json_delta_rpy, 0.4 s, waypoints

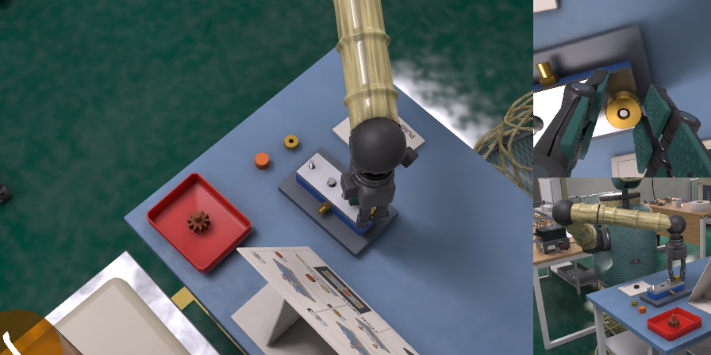R 667 78 82, -1 0 -100, 15 99 0, 34. Camera 999 560 1360, -13 -43 -89, -93 38 -4

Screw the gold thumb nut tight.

{"arm": {"position": {"x": -0.1, "y": 0.8, "z": -0.3}, "rotation": {"roll": 0.1, "pitch": 0.0, "yaw": 49.7}}}
